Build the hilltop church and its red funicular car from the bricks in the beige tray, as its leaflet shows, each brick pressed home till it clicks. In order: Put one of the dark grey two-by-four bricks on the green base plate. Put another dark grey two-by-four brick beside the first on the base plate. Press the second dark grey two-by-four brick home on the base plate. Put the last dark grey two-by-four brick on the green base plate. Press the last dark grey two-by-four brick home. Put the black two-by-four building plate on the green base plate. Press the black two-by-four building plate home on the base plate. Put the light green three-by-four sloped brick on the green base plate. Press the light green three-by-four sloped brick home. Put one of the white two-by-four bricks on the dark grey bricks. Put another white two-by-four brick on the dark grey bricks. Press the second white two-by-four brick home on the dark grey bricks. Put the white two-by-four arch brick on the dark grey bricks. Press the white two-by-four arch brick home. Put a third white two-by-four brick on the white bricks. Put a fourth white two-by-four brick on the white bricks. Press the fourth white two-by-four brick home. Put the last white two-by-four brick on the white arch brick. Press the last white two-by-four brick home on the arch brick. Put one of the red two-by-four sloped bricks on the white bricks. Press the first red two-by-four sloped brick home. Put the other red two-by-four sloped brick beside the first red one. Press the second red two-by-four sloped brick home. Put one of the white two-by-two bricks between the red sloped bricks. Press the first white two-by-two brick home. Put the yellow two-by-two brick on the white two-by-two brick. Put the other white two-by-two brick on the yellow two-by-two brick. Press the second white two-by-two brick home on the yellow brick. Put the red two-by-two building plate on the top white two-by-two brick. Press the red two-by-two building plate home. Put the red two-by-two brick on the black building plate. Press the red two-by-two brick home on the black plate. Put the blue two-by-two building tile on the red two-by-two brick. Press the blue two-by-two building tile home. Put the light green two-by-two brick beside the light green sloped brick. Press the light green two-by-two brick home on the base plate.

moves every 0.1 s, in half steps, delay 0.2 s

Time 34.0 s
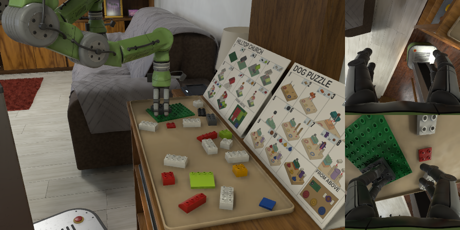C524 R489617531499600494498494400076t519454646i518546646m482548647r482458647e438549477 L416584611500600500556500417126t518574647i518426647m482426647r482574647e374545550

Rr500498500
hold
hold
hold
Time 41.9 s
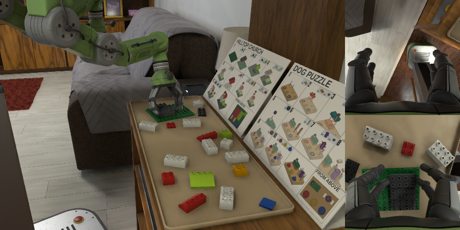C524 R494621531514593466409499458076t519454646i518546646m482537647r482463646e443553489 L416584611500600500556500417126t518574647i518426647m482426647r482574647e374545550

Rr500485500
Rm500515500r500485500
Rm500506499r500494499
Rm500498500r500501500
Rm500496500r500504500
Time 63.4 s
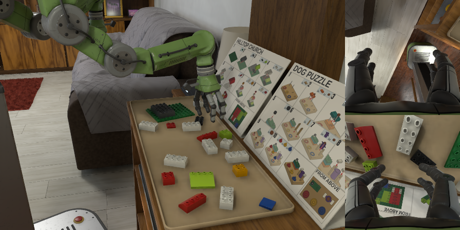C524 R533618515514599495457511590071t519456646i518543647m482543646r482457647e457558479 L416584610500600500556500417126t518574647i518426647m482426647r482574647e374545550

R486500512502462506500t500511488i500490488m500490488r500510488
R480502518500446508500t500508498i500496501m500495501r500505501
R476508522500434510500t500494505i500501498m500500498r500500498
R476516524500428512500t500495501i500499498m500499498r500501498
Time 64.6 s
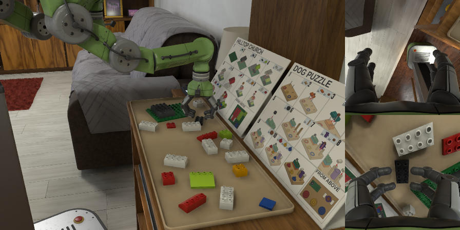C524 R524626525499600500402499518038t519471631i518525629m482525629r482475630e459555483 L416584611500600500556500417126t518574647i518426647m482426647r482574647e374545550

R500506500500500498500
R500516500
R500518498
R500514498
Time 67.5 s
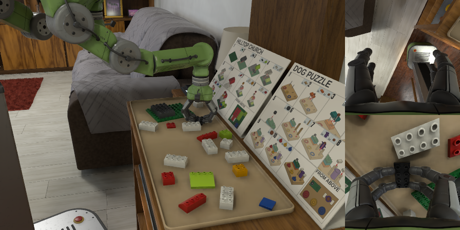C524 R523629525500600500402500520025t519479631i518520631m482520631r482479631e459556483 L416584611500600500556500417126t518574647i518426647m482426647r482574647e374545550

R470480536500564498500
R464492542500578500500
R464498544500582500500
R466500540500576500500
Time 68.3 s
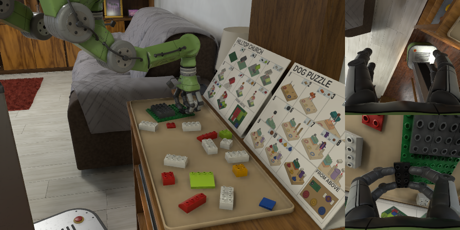C524 R513626539501600499454501589025t519479631i518520631m482520631r482479631e455558488 L416584611500600500556500417126t518574647i518426647m482426647r482574647e374545550

R498498498502500500500
hold
hold
R500502500500500502500
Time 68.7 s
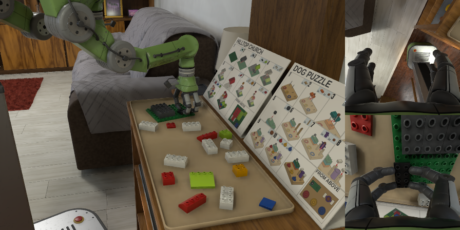C524 R512626540501600500458501591025t519479631i518520631m482520631r482479631e455558488 L416584611500600500556500417126t518574647i518426647m482426647r482574647e374545550

R500506500502502502500
hold
R498502498
R498502498
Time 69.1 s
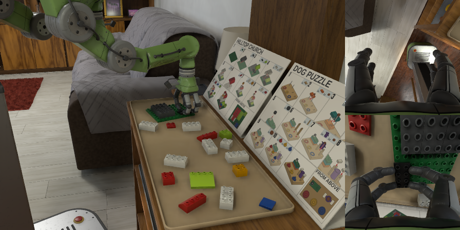C524 R512627540500600500458500591025t519479631i518520631m482520631r482479631e455558488 L416584611500600500556500417126t518574647i518426647m482426647r482574647e374545550

R500504498
hold
hold
hold
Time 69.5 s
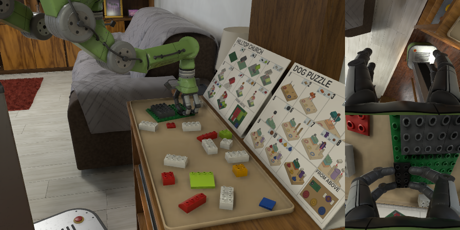C524 R512627540500600500458500591025t519479630i518520631m482520631r482479631e455558488 L416584610500600500556500417126t518574647i518426647m482426647r482574647e374545550

Rt500501499i500497499m500497499r500503499
Rt500501500i500499500m500499500r500501500
Rt500499500i500501500m500501500r500499500
Rt500498500i500502500m500502500r500498500
Rt500497500i500503500m500503500r500497500
Rt500497500i500504500m500504500r500496500
Rt500495500i500507500m500507500r500495500
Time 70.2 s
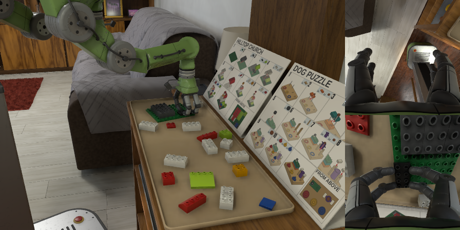C524 R512628540500600500458500591028t519477630i518521631m482521630r482478631e455558488 L416584611500600500556500417126t518574647i518426647m482426647r482574647e374545550

Ri500505500m500505500
Rt500498500
hold
hold
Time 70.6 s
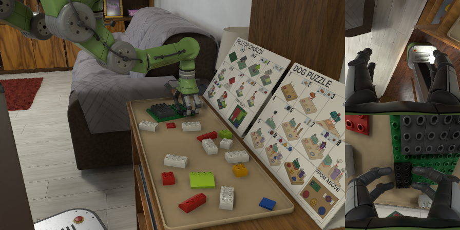C524 R512628540500600500458500591040t519472630i518528631m482528631r482473631e455558488 L416584611500600500556500417126t518574647i518426647m482426647r482574647e374545550

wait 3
R498486500
R496472502
R490472516506498504500
R482482528510498506500
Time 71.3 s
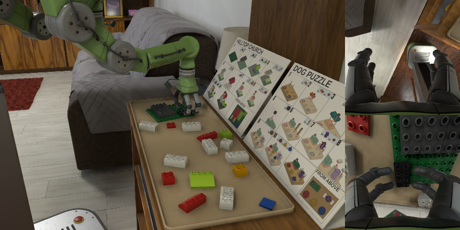C524 R512625540500600501458499591040t519472630i518528631m482528631r482472631e455558488 L416584611500600500556500417126t518574647i518426647m482426647r482574647e374545550

R484494526510500506500
R488506516508500504500
R494512508
R498514502
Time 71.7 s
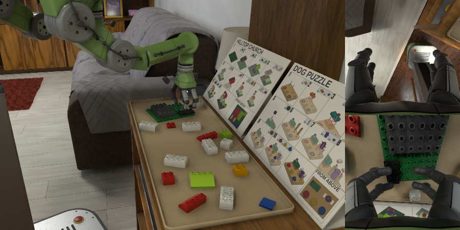C524 R509624546496600507458492590040t519472630i518528631m482528631r482472631e455557488 L416584611500600500556500417126t518574647i518426647m482426647r482574647e374545550

R498520500
R498524498
R496528498
R496530498r500498502
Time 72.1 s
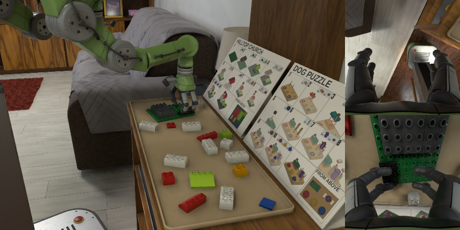C524 R509626547497600508458492590039t519473629i518528631m482528631r482474629e455557489 L416584610500600500556500417126t518574647i518426647m482426647r482574647e374545550

R494530498t500498503r500497503
R494524496t500498505r500496505
R496502494
R496482494t499497506r500496506
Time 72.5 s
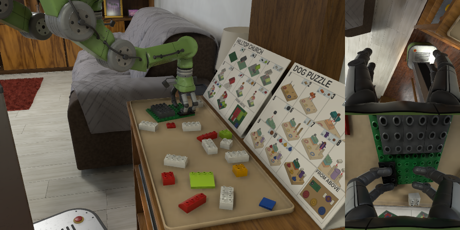C524 R509627547498600507458493590039t519473627i518528631m482528631r482474628e456557490 L416584610500600500556500417126t518574647i518426647m482426647r482574647e374545550

R496482494r500495504
R498488494t500499501r500498501
Rt500501498r500501498
R498496498r500502498
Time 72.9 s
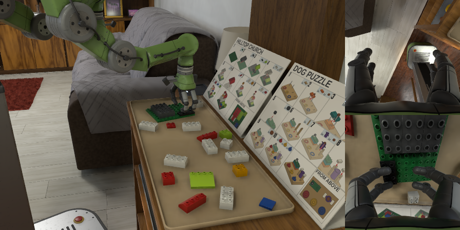C524 R509625546496600507458492590041t518470633i518528631m482528631r482470633e455558489 L416584611500600500556500417126t518574647i518426647m482426647r482574647e374545550

Rt500501498r500502498
hold
hold
R500498500
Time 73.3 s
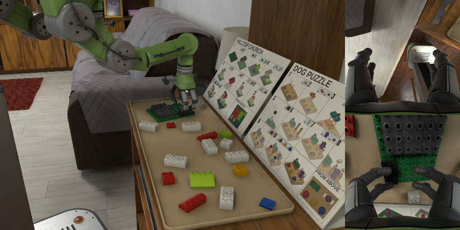C524 R509624546496600508458491590040t518472631i518528631m482528631r482472631e455558489 L416584611500600500556500417126t518574647i518426647m482426647r482574647e374545550

hold
hold
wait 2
R508490500504500496500
R518484500510500494500
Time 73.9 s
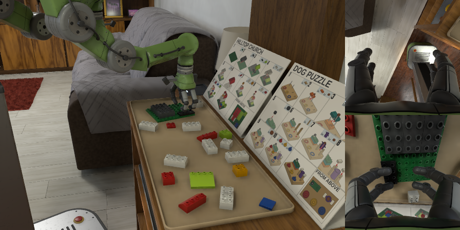C524 R509624546496600508458491590040t518472631i518528631m482528631r482472631e455557489 L416584611500600500556500417126t518574647i518426647m482426647r482574647e374545550

R522494498512500494500
R518508496510500494500
R510512496506500494500
R504514498
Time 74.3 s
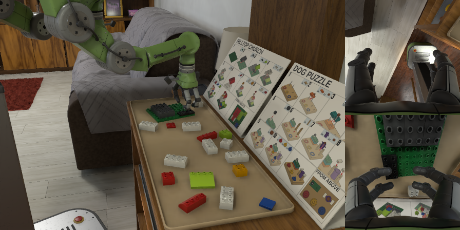C524 R513623546500599514457487590040t518472631i518528631m482528631r482472631e455559486 L416584611500600500556500417126t518574647i518426647m482426647r482574647e374545550

R500518500
R498520502
R496524502
R496526504
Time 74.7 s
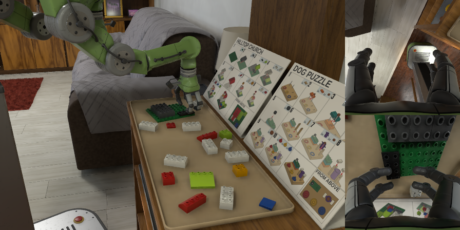C524 R514626546502599516457487589040t518472629i518528631m482528631r482472631e455559486 L416584610500600500556500417126t518574647i518426647m482426647r482574647e374545550

R496526504502500502500
R496518502t501500506
R496496500
R496476498t501500507
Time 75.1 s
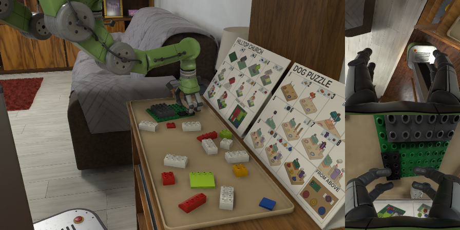C524 R515627546503599515457488590040t518472626i518528631m482528631r482472631e455559487 L416584610500600500556500417126t518574647i518426647m482426647r482574647e374545550

R496478498t500500504
Rt499500500
Rt499500498
R498496496
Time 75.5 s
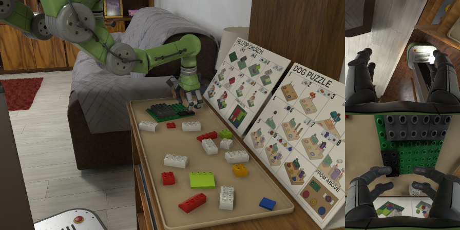C524 R514623547502599516457487589040t519472633i518528631m482528631r482472631e454559486 L416584611500600500556500417126t518574647i518426647m482426647r482574647e374545550

R500496496t500497498i500503500m500502500r500498500
R502492484498496502500t500493503i500508505m500508505r500492505
R502486464496490504500t500490509i500513513m500513513r500487513
R503476428494480506500t500486514i500514514m500514514r500486514
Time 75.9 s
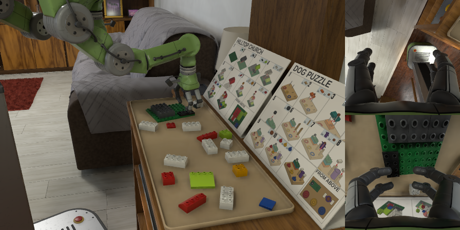C524 R514623546502599516457486589043t518470631i518529631m482529631r482471631e454559485 L416584610500600500556500417126t518574647i518426647m482426647r482574647e374545550

R503468396492472508500t500490511i500510510m500510510r500490510
R503472378490466508500i500504504
R505482372486464510500m500501501
R505490370484464510500
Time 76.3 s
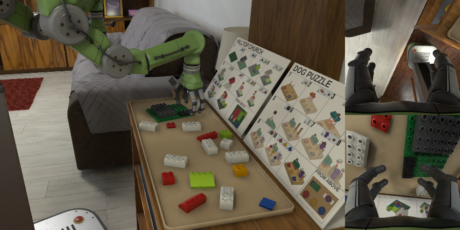C524 R515617525494599510440488579075t518455647i518546646m482546647r482454646e453559478 L416584610500600500556500417126t518574647i518426647m482426647r482574647e374545550

R505496368484462508500t500499500
R505500368482462508500
R505500368482462506500
R503500368482462504500
